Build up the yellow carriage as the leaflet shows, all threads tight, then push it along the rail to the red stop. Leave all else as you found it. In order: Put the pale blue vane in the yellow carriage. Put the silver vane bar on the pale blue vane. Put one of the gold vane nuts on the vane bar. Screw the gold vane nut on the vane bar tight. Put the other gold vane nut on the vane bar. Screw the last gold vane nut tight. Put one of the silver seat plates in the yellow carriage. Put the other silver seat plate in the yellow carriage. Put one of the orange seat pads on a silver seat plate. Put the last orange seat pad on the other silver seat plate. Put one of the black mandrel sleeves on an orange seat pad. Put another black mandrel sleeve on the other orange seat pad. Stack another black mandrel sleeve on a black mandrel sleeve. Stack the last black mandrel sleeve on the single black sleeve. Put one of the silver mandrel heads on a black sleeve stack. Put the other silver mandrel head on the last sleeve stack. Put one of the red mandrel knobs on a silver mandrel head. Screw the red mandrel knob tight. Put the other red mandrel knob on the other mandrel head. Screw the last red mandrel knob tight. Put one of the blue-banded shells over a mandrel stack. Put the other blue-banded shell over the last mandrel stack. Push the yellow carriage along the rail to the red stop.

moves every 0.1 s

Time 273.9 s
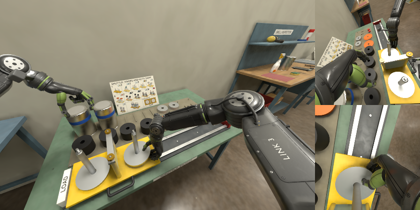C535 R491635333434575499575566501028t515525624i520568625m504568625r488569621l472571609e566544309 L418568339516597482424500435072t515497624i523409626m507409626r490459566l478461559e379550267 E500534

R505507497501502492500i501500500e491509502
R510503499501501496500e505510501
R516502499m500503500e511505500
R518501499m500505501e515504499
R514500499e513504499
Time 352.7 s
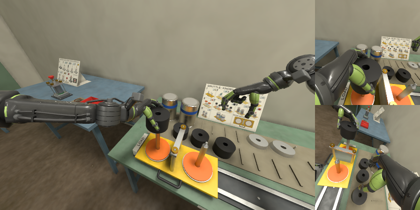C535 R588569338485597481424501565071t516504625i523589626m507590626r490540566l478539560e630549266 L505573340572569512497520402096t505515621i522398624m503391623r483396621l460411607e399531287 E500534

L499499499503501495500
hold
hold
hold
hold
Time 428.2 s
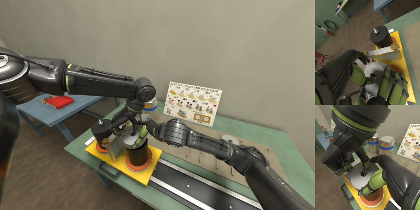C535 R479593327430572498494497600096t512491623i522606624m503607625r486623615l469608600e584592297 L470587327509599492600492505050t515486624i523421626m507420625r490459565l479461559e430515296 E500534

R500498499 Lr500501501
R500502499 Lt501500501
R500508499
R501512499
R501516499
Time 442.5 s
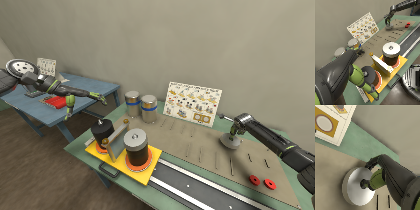C535 R628642364501599488567508574035t514522624i524571625m506572626r490543556l478542551e619581275 L430570337524595478428502430096t515527614i521377612m504375612r488377611l472383593e378538262 E500534

R464471485499511500500 L545508491495491491500t500501500i500503503
R458473484499513501500 L548509491495491490500t500499501i500503502m500503503
R457474483499513501500 L549509491495491490500t500497501e503499506
R457474483499513501500 L549508491494490490500t500496502i500503501m500501500
R457474483499513501500e490497515 L548508491494490490500t500486506i500508503m500505501
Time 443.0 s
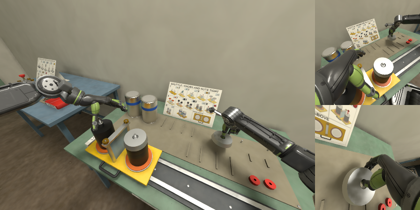C535 R607629356498599489582508556035t514522624i524571625m506572626r490543556l478542551e619579277 L457574333544586474442505419096t515526615i521382617m504381618r488381614l472384594e379539264 E500534

R456475483499513501500e487499517 L548509490494491490500t500499501i501500500m500501500
R456475483499513501500e484500519 L548509490495491490500
R456475483499513501500t505536487e484495520 L545508491495491491500i500496498
R457475484499512501500e487475523 L539507492495493492500
R457475483499512501500e488455525 L532505493497494494500
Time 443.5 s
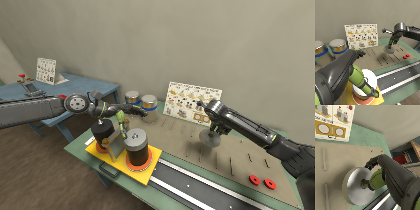C535 R583616347495599490593508535035t514522624i524571625m507572626r490543556l478542551e612575286 L483579329561574473456504410096t515524616i521383617m504382618r488381614l472384594e384535272 E500534

R457474483499513501500e486446524 L523504494498495495500
R457474482499513501500e480446524 L515502495498497497500
R457474482499513501500e474453521 Le504497504
R457473482499514501500e470459519
R456474482499514501500e468462516 L499499499
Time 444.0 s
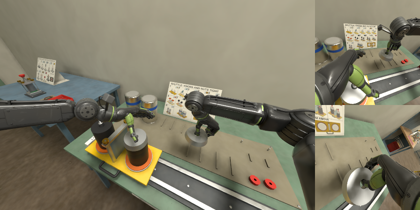C535 R560604337493599491599508511035t514522624i524571625m507572626r490543556l478542551e601549298 L491580328566571474461503408096t515524616i521383616m504382618r488381614l472384594e388532276 E500534

R456474483499513501500e466463513
R456474483499513501500t506536487e463462510
R457474482499513501500e461461506
R457474482499513502500e460460501
R457474482500513502500e458460497
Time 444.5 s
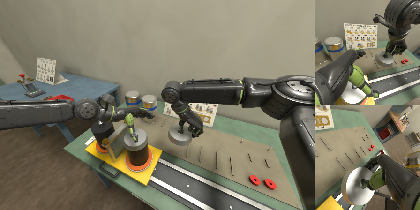C535 R537592328491599493599508487035t516522624i524572625m506572625r490543556l478542551e581528302 L491580328566571474461503408096t515524616i521383616m504382618r488381614l472384594e388532276 E500534

R457474482500513501500e455460493
R460477483500512501500e454460487
R465479486500511502500e456462481
R471482488500509502500e462470481
R479485491500507501500e472480485
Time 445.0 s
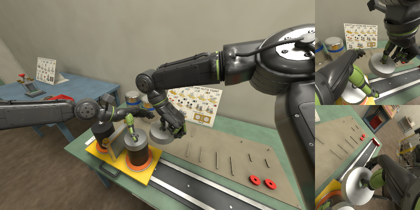C535 R517581321490599495594508466035t516522624i524572625m506572625r490543556l478542551e558508294 L491580328566571474461503408096t515524616i521383616m504382618r488381614l472384594e389532276 E500534

R488490494500504501500e482489491
R496495497e493495496
R500497499
R501497499501500502500
R501497499t503536487
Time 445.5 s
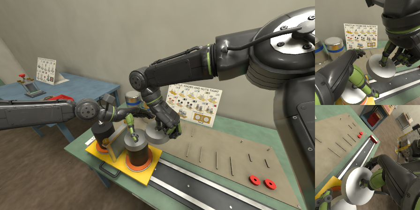C535 R513579319489599495592509463035t517522624i524572625m506572625r490543556l478542551e553505292 L491580328566571474461503408096t515524616i521383616m504382618r488381614l472384594e389532276 E500534

hold
hold
hold
R502497499 L502499499
hold
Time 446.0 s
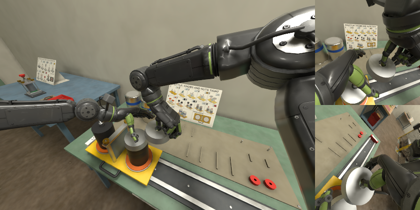C535 R513579319488599495592509463035t516522624i524571625m506572625r490543556l478542551e554505292 L491580328566571474461503408096t515524616i521383616m504382618r488381614l472384594e389532276 E500534

hold
L502498498
Rt502536487
hold
B502504500
B505512500
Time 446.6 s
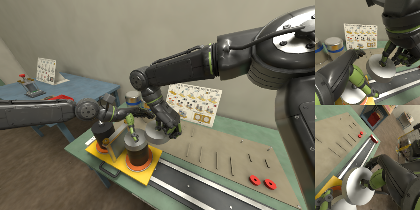C535 R513579319488599496592509463034t515522624i524571625m506572626r490543556l478542551e553505292 L491580328566571475461503408096t515524616i521383616m504382618r488381614l472384594e388531276 E500534

L499500500 B508522500
L496500501500499499500 B511531500
B515539500
B517546500
B519551500
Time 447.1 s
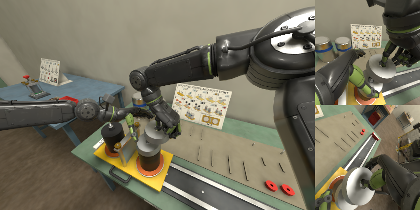C535 R513579320488599495592509463034t515522624i524571625m506572626r490543556l478542551e553505292 L491580328566570475462503408096t515524616i521383616m504382618r488381614l472384594e388532276 E500534

L500499498 B520554499
R501497498 B521556499
B522557500
B522556500
B520554500
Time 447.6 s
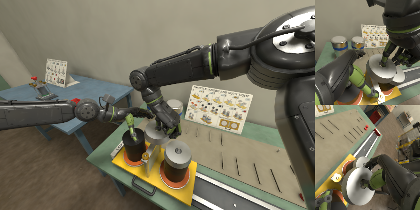C535 R513579319488599496592509463034t515522624i524571625m506572626r490543556l478542551e554505292 L491580328567570475462504408096t515524616i521383616m504382618r488381614l472384594e389531276 E500534

B518550500
B517544500
B514537500
B511530500
B508521500
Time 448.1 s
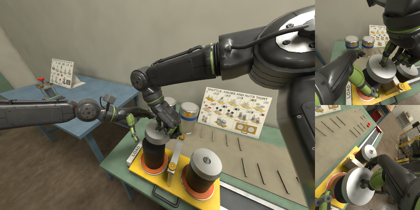C535 R514579319488599495592509463034t515522624i524571625m506572626r490543556l478542551e555504291 L492580328567570475462503408096t515524616i521383616m504382618r488381614l472384594e391531276 E500534

B504511500
hold
hold
hold
hold
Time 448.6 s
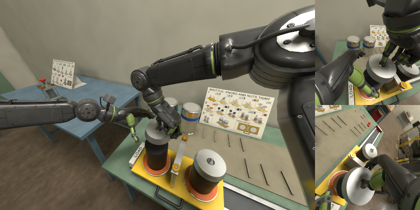C535 R514579319488599496592510463034t515522624i524571625m506572626r490543556l478542551e554505292 L491580328566571475462504408096t515524616i521383616m504382618r488381614l472384594e389531276 E500534

hold
hold
hold
hold
hold
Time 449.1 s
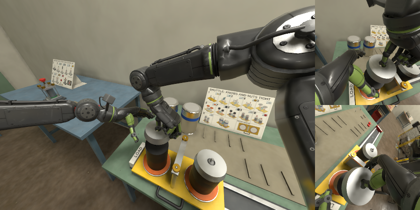C535 R513579319488599495592509463034t515522624i524571625m506572626r490543556l478542551e554505292 L491580328567570475462503408096t515524616i521383616m504382618r488381614l472384594e389531276 E500534

hold
R498507500500500499500 L502508498
R496517501499500498500 L502518497
R497520501e487510506 L503524497501500501500
R500516500500500500500e491505503 L506524496
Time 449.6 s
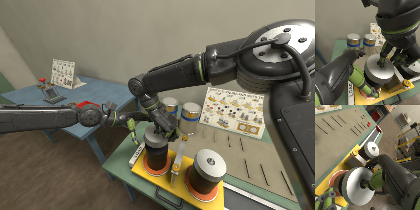C535 R512586320491599494592506462034t515522624i524571625m506572626r490543556l478542551e550508294 L492587328566571475462504408096t515525616i521383616m504382618r488381614l472384594e390532278 E500534

R502508498e496503502 L515514492
Re499501501 L522504488
L521499488
Rt504536486i497481495m499481492 L517498491e534467507
L510500494e518486504
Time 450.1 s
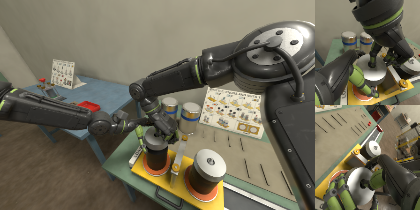C535 R512589320491599494592506463034t515522624i524571625m506572625r490543556l478542551e549508294 L501591323566571476461504408096t515525616i521383616m504382618r488381614l472384594e407514283 E500534

Le506497502
Le501501501
Le500501501
Le499502501
Le499502501
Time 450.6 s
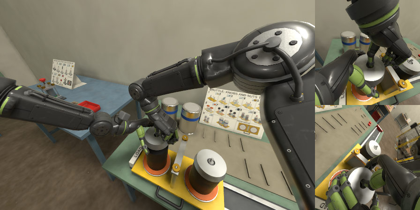C535 R512589320491599494593506463034t515522624i523572625m506572625r490543556l478542551e549509294 L502591323566571476462504408096t515525616i521383616m504382618r488381614l472384594e409512284 E500534

Le499502501
Le499502501
Le499502501
L503498498e502500501
L504498498e504498502
L504499498501499501500e503499502
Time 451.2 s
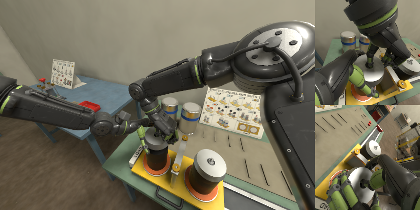C535 R512589320491599494593506463034t515522624i523572625m506572625r490543556l478542551e549509294 L502591323566571476461504408096t515525616i521383616m504382618r488381614l472384594e410512284 E500534

Le501501501
R501498499 L501499498500500500500e499502501
Le499502501
L501499499
hold
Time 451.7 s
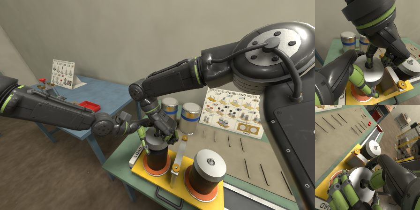C535 R512589320491599494593506463034t515522624i523572625m506572625r490543556l478542551e549509294 L503591323566571476462504408096t515525616i521383616m504382618r488381614l472384594e410512284 E500534

Lt500498502i500504503m500505504r500506504l500506505
Lt500488507i500510507m500511507r500512507l500511508
Li500510507m500512507r500512507l500511508
Lt500490505i500512506m500513504r500512504l500508505
Lt500496501i500503501m500501500r500506501
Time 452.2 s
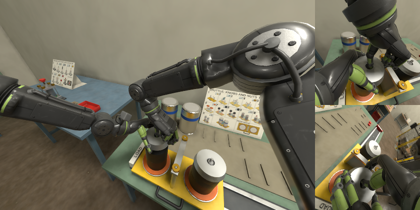C535 R512589320491599494593506463034t515522624i523572626m505572625r490543556l478542551e549509294 L503591323566571477462505407096t515517621i521389622m504392625r488395621l472397603e410512284 E500534

Lt500482505i500511504m500503500
Lt500467506i500516505m500506501
Lt501457504i500523505m500512501
Li499524506
Lt501461503m500514501
hold
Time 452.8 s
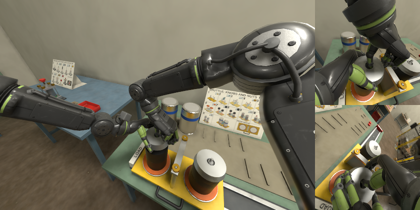C535 R512589320491599494593506463034t515522624i523572626m506572625r490543556l478542551e549509294 L502591323566571476462504408096t515511623i521390622m504390624r487396621l472398603e410512284 E500534

Lm500515502
hold
Lr499492498l500497498
Lr498485495l496490494
Lr498485495
Lr499487495l496492494
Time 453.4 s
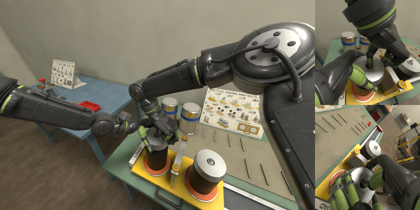C535 R512589320491599494593506463034t515523624i523572626m506572625r490543556l478542551e549509294 L502591323566571476462504408096t515511623i521390622m504390624r486382617l468389598e410512284 E500534

Ll498496496
Li499524506l498496496
hold
Li499523505
Rt503536487
hold
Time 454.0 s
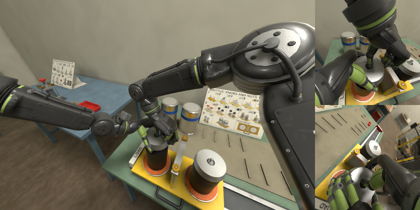C535 R512589320491599494593506463034t515522624i523572626m506572625r490543556l478542551e549509294 L503591323566571477462504407096t515511623i521392623m504391624r486376614l467387596e410512284 E500534

hold
hold
R501498499500500500500t501519495i499490498m500490497
Rt500500499i500499500m500499500
Rt500498500i500502500m500502500
Rt500496500i500504500m500505500
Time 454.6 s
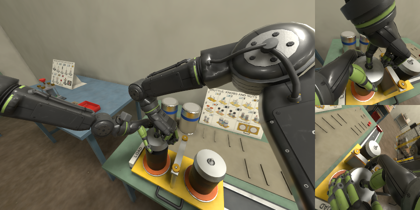C535 R512589320491599494592506462038t515520624i523573626m505573626r490543556l478542551e549509294 L503592323566572476462504408096t513511622i521392623m504391624r486376614l467387596e411512284 E500534

Rt500491500i500510500m500510500r500499502l500499501
Ri500507500m501507500r500497503l500500503
Rt500496500i501503500m501503500r500498506l500499503
Rr500499504l501498506
Rr500500503
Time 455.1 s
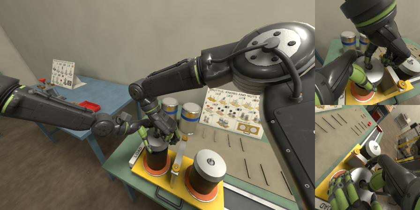C535 R512589320491599494593506463052t515513624i524580626m506580626r490540561l478540556e549509294 L503592323566572476462504408096t513511622i521392623m503391624r486376614l467387596e411512284 E500534

Rt500501500r500501504l500500503
Rl500500502
Rr500500502
Rr500500502
Rr500499501
Rl501500501
L500500499
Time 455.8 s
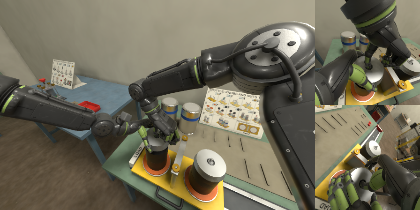C535 R512589320491599494593506463051t515514624i524580626m506580626r490540566l478539559e549509294 L503592323566572476462504408096t513511622i521392623m503391624r486376614l467387596e411512284 E500534

L500505499
L499509499
L500513499
L501512499
L501511498
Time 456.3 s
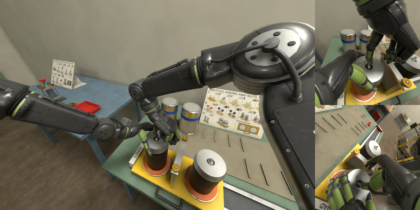C535 R512589320491599494593506462051t515514624i524580626m506580626r490540566l479539560e549509294 L502598323566571476462504408096t513511623i521392623m504391624r486376614l467386596e411516287 E500534

L500507498
L500505498
L501503498
hold
L501502498
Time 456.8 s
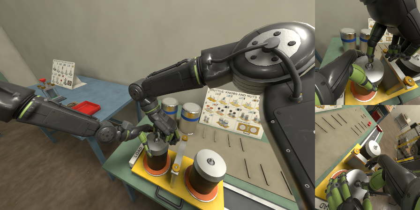C535 R512589320491599494593506463051t515514624i524580626m506580626r490540566l479539560e549509295 L502600324566571477462505408096t514511623i522392623m504391624r486376614l467386596e411518289 E500534

hold
hold
R501494499 Lt501471504i499516504m500511501l499497497
R501488499 Lt500491503i500505502m500504501l500499499
R501483499 Lt500501499i500499499m500499499r500499499
R502481499e505498498 Lt500503498i500497498m500497498r500497497l500497497
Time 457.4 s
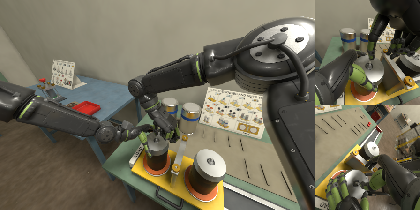C535 R512585320491599494593506462051t515514624i524580626m506580626r490540566l479539560e549507293 L502600324566571477462505408096t514513622i522391622m505390624r486376614l467387596e411518289 E500534

R502482499e506499500 Lt501504497i500496497m500495497r500495496l500495496
R501484499e504498499 Lt502510495i499491495m500491494r501499498l502495495
R500486499e502498499 Lt500510495i499492495m499493495r501504501l503497497
R500489498e502499499 Lt499506497i499495497m499496497r502507502l504500500
Lt499502498i500499499r501506502l503502501
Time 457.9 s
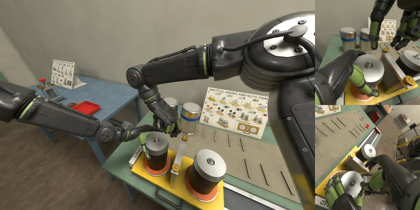C535 R512577320491599494593506462051t515514624i524580626m506580626r490540566l479539560e552506293 L502601323566572476462504408096t515523617i521382616m504381618r487377613l470382592e411518289 E500534

R502498499 Ll502502502
Lt500501500
R501499499 Lt500501500r500501501
L501497499
L501488499
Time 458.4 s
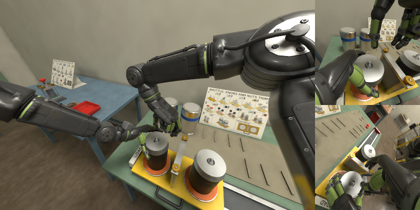C535 R512576320491599494592506462051t515514624i524580626m506580626r490540566l479539560e552506293 L502601323566572476462504408096t515524616i521382616m504381618r487381614l472384594e411518289 E500534

L500477499
L497468500501501501500
L492464501501502502500
L477471504502504504500
L462480509504507506500e451540476
